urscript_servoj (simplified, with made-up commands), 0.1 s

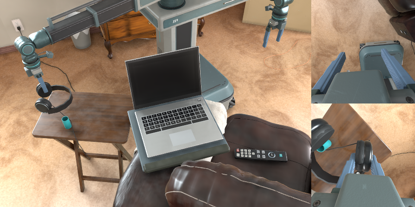R joints 80 191 191 0 -90 6, 183 -940 766, 0 1 -100, -100 -6 0, 30. L joints 0 2 23 0 -90 0, 476 171 767, 0 0 -100, 0 -100 0, 80. Torso joints 516. Camera 1334 -925 1734, -61 29 -74, 48 88 -5
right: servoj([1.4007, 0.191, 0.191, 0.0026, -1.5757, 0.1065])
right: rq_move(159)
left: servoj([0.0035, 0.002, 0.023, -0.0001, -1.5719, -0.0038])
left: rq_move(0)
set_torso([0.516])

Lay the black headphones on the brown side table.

right: servoj([1.4290, 0.213, 0.213, 0.0044, -1.5698, 0.0129])
right: rq_move(255)
